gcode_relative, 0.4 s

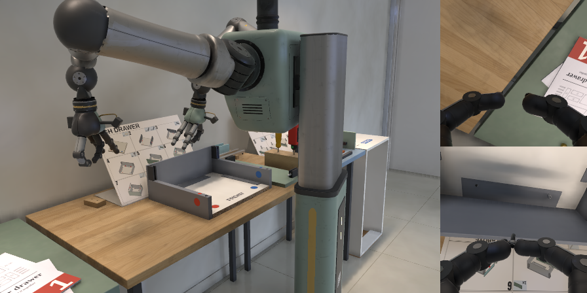R 424 -161 185, 20 6 -98, 0 100 6, 3, tips 0 -12 129, 23 97 134, 0 9 131, -23 101 130. L 429 355 243, 1 0 -100, -27 96 -1, 16, tips 0 18 129, 23 -103 129, 0 -16 130, -23 -103 129. Base. Camera -329 1059 521, 45 -86 -24, -89 -45 -4

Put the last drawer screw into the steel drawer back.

T1 G91 G1 X0.9 Y0.5 Z-0.3 A0.1 B-0.1 C0.0 S0.0
T2 G91 G1 X1.0 Y0.5 Z-0.6 A0.0 B0.0 C0.0 S16.8
M100 (base) -30.4 -35.2 -3.4
